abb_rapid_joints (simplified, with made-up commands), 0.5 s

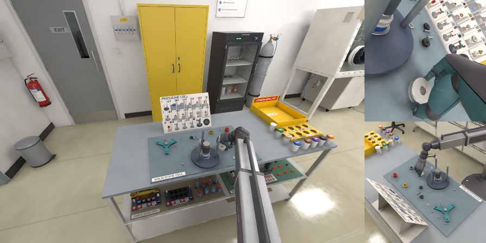R joints 12 87 191 31 -61 -71, 797 -70 24, 13 -11 -98, 69 73 1, 28, tips 15 13 122, 15 76 123, 6 36 85, -8 31 76, -18 32 69. Torso joints 609. Base. Camera 42 175 757, 82 4 -57, 5 -100 0
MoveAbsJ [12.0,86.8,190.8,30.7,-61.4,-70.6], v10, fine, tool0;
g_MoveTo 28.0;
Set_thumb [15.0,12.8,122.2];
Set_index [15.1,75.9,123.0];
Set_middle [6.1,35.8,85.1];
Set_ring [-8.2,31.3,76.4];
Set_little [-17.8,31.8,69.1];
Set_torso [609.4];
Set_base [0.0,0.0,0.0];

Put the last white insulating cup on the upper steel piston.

MoveAbsJ [11.9,88.3,187.8,30.4,-62.6,-69.6], v40, fine, tool0;
g_MoveTo 11.6;
Set_thumb [16.0,24.9,120.2];
Set_index [16.6,61.0,121.0];
Set_middle [6.8,32.9,77.7];
Set_ring [-7.9,29.4,69.3];
Set_little [-15.8,29.7,61.1];
Set_base [0.0,-0.1,0.0];
